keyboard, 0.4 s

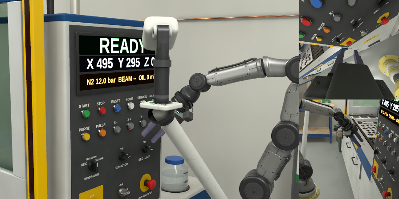R 5 286 1228, -64 75 17, 76 58 29, 30. Camera 1427, 0 13 99, 100 -2 0

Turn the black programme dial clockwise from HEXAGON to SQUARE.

> a70 f33 s22 i20 q13 l7
